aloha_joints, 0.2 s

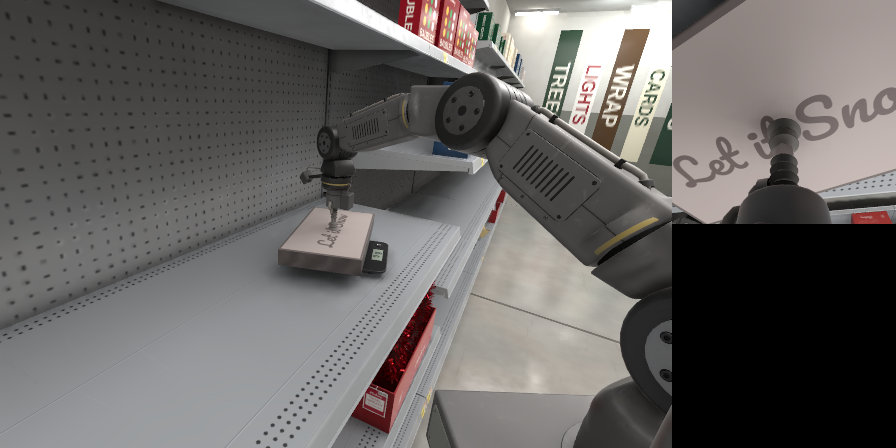R joints -23 57 14 53 -12 71 -30, 617 307 72, 0 -1 -100, 90 -44 0, 0. Torso joints 508. Base. Camera -161 333 368, 94 -4 -34, -2 -100 6
[-0.398, 0.999, 0.237, 0.924, -0.215, 1.246, -0.517, 0.00, 0.508, 0.000, 0.000, 0.000]

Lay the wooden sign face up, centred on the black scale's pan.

[-0.398, 0.999, 0.237, 0.924, -0.214, 1.246, -0.517, 0.00, 0.508, 0.000, 0.000, 0.000]
